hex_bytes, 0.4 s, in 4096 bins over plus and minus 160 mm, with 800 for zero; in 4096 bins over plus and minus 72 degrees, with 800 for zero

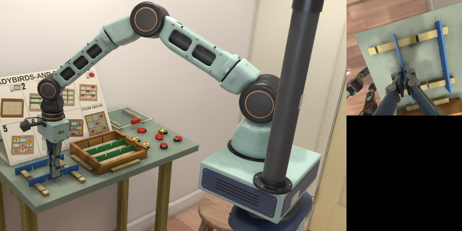R -323 694 1146, 0 100 0, -68 0 73, 3. Camera 731, 3 38 92, 100 -8 0

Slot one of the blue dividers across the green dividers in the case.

77D8145A97FE7FA880FFF
